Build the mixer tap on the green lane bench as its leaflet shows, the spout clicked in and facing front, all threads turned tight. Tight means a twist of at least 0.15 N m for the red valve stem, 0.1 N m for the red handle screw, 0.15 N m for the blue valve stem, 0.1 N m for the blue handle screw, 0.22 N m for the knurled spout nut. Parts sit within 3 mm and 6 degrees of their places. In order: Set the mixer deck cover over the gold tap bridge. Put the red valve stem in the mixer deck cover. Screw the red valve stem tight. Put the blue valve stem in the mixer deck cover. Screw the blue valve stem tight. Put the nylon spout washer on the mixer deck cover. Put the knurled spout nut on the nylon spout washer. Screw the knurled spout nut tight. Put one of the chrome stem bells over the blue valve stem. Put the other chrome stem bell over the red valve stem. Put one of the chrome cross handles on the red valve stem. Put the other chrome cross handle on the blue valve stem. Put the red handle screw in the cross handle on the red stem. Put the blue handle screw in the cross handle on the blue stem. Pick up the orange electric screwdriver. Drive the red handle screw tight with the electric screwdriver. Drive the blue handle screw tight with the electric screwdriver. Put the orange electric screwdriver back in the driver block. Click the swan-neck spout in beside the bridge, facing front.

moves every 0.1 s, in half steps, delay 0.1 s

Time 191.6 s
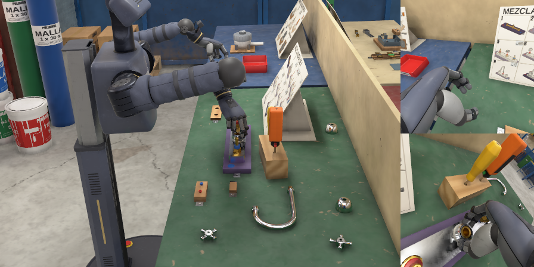C526 R520693647501600500546500411031t514524624i524569625m506570625r490544556l478542551e512617595 L509666776525587457414500449038t515479624i523426625m506427626r490459566l479461560e397644791

R499500501499544501500t505535487i498481494m500483494e486448543
R499500501499530501500t502517496i499491498m500492498e481434543
R500500500t500499500i499500500m500501500
R500500500501500501500t500498500i499502500m500501500
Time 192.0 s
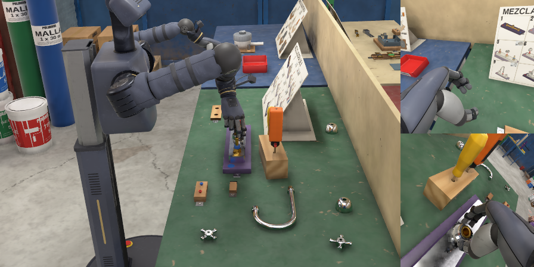C526 R520693647501600499522499402032t514524624i525570626m506571625r490544556l478542551e510608603 L509666776525587457414500449038t515479624i523426625m506427626r490459566l479461560e397644791

R500500500501496501500t500497500i499503500m500502500
Rt500497500i500503500m500503500
R499500501499496501500t500491500i500508500m500509500r500499502l500499501
Rt501493500i500506500r500498506l501498505
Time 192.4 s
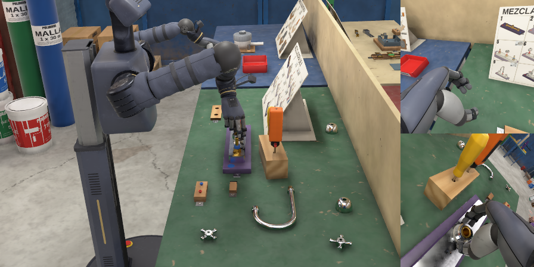C526 R520693647500600500523500403039t514520624i524574626m505574625r490543556l478542551e510607603 L509666776525587457414500449038t515479624i523426625m506427626r490459566l479461560e397644791

R499500499500496500500t501496500i500503500m501503500r500499504l500498504
R500500497501466499500r500498506l501498504e494486494
R501500499500426500500t500501500r500499504l501498503
R497500500500402500500m500499500r500498503l501499503e497496452
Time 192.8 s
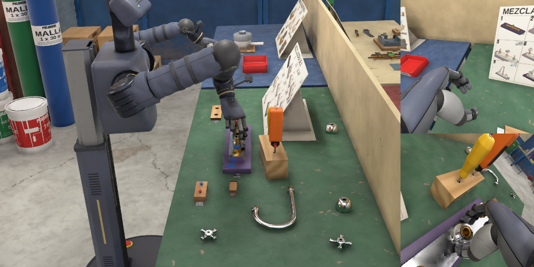C526 R520693647500600500541500409050t515514624i524578626m506579625r490541563l478539556e509606602 L509666776525587457414500449038t515479624i523426625m506427626r490459566l479461560e397644791

R497500500500396500500r500500502e503520422
R499500499500396500500r500500502l500500501e499524412
R500500497501396499500l500500501
R499500499501396499500e473492404
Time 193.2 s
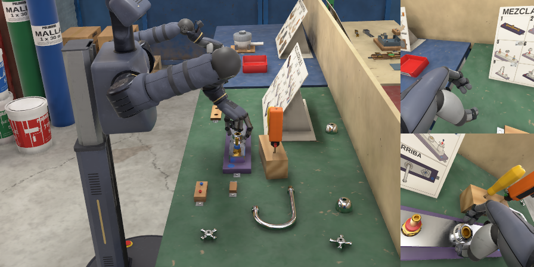C526 R520693647500600499593500463049t515515624i524578626m506579625r490540566l479538558e509607589 L509666776525587457414500449038t515479624i523426625m506427626r490459566l479461560e397644791

R497498500500396500500l500501501
R499498499500396500500e458494397
R500500497501396501500
R500502497501398501500e457482433
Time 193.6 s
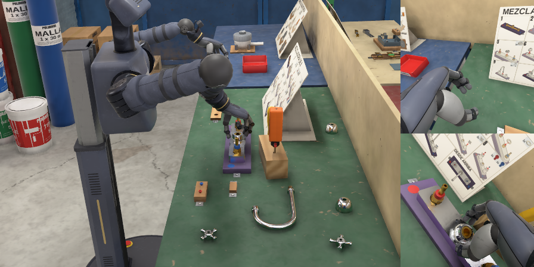C526 R519693647500600499592500539049t515515624i524578626m506579625r490540566l478539559e502606568 L509666776525587457414500449038t515479624i523426625m506427626r490459566l479461560e397644791

R500502497501404501500
R501498499501422501500
R504496501503452500500e483442531
R504498501503472500500
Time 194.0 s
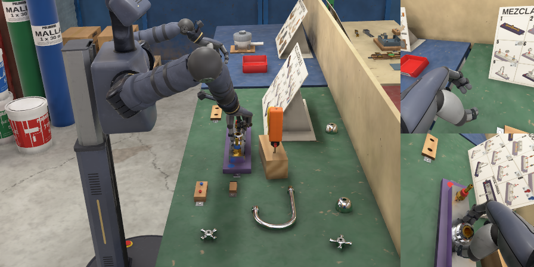C526 R519693646500600499550500586049t515515624i524578626m506578625r490540566l478539559e494599561 L509666776525587457414500449038t515479624i523426625m506427626r490459566l479461560e397644791

R501500499501480501500e493456541
R503498497500482500500e497478520
R501498499500482500500e503510491
R500500500500480500500
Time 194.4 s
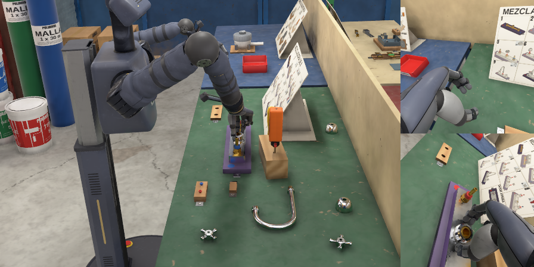C526 R520693646500600500537500593049t515515624i524578626m506578625r490540566l478539559e493590568 L509666776525587457414500449038t515479624i523426625m506427626r490459566l479461560e397644791

R500502500500480500500
R501502499500480500500
R500500500500480500500
R500500500500478500500e505564463
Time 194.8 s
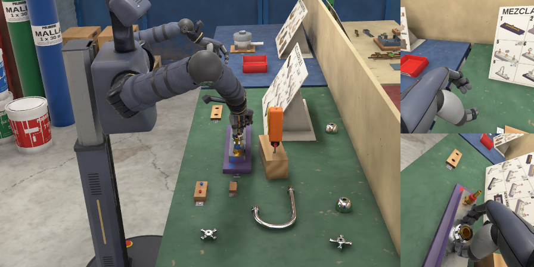C526 R520693646500600500523500597049t515515624i524578626m506578625r490540566l478539559e494601560 L509666776525587457414500449038t515479624i523426625m506427626r490459566l479461560e397644791

R500500500500458500500e511598460
R500500497500436500500e517618471
R501500496500422500500
R501500499500408500500
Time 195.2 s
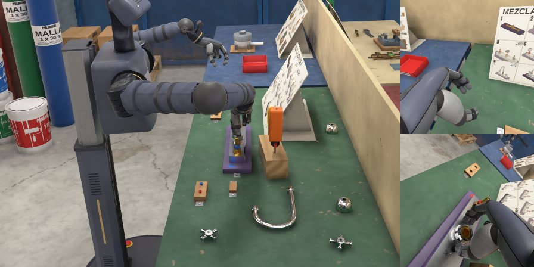C526 R519693646500600500487500599049t515515624i524578626m506578625r490540566l478539559e496620553 L509666776525587457414500449038t515479624i523426625m506427626r490459566l479461560e397644791

R500500503501412501500e537536550
R500500503501446501500
hold
hold
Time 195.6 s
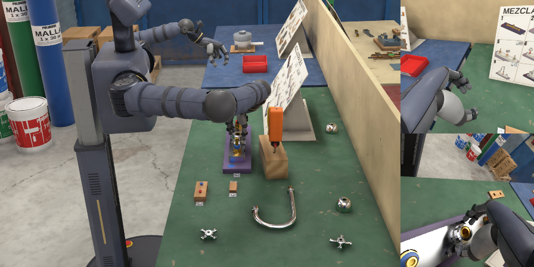C526 R520693646499600501441499581049t515515624i524578626m506578625r490540566l478539559e502629559 L509666776525587457414500449038t515479624i523426625m506427626r490459566l479461560e397644791

hold
Rt500505500i500496500m500495500
Rt500508499i500496499m500496499r500500499
Rt500501500i500498500m500499500r500499500
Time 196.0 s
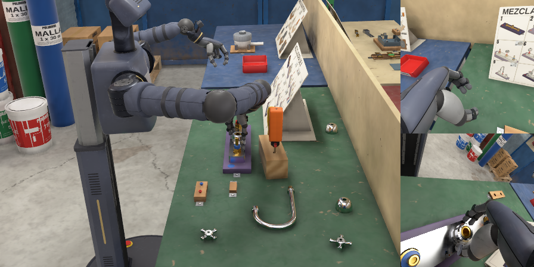C526 R520693646500600501441499581044t515517624i524576626m506576625r490540566l478539559e503629560 L509666776525587457414500449038t515479624i523426625m506427626r490459566l479461560e397644791

Rt500506499i500496499m500497499r500500499
Rt501516497i499491499m500492498r500500497l501500498
Rt503529492i499485497m500485496l501500497
Rt504537486i498482495m499483494r500500497
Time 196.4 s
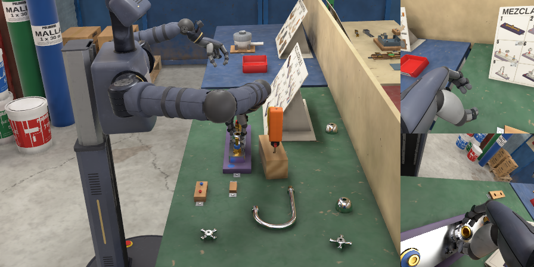C526 R520693646500600500441499581034t515523624i523571625m506572624r490540564l479539558e503629560 L509666776525587457414500449038t515479624i523426625m506427626r490459566l479461560e397644791

R499500501500502500500r500500497l501500497
Rt504538485i498480494m499482494r500500497
Rr500500497l500500498
R499500501500508500500r500500497l500500498
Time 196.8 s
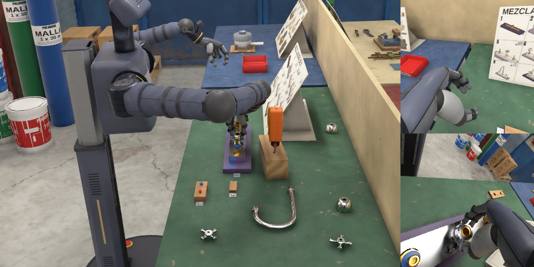C526 R520693646500600500442499582032t515524624i524570625m505570624r490540561l479539555e503629559 L509666776525587457414500449038t515479624i523426625m506427626r490459566l479461560e397644791

R499500501500528500500t504534487i497482495m500484494l500500498
R500500500500552500500t505538485i497481495m500483494r500501498l500501498
R500500500499574499500l500501498e471468464
R499500501500582500500t504530490i498485496m500487496r500501498
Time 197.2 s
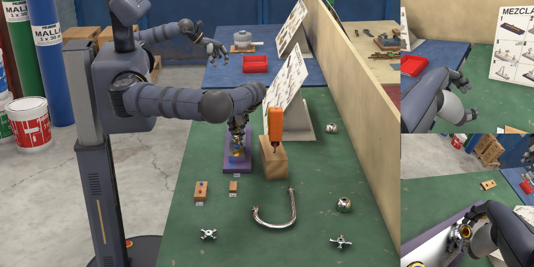C526 R520693646500600500466500594032t515524624i524570625m506570625r490540558l479540553e500627556 L509666776525587457414500449038t515479624i523426625m506427626r490459566l479461560e397644791

R499500501501572499500t504529490r499501499l500501499e476440485
R500500500500558500500t504533488i497484495m499485495e485428504
R500502500500550500500t505537485i497482494m499483493r499502499l500501499
R500502500500548500500t504530490i498485496m500487495l500501499e492444517
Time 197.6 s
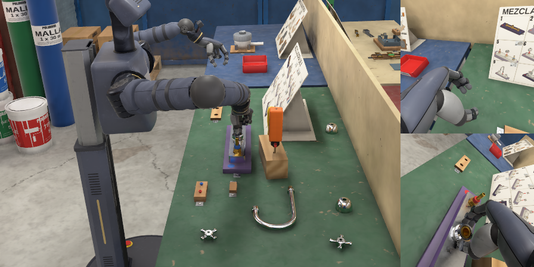C526 R520693646500600500515500599032t515523624i524570625m506570625r490541557l478541551e495615552 L509666776525587457414500449038t515479624i523426625m506427626r490459566l479461560e397644791

R497502500499548501500e497480506
R497502500499550501500t504533488i498483495m500486495e501524490
R499502501500552500500t505537486i498482495m499483494e505556480
R500502500500554500500t506538484i498481494m499482493e510570484
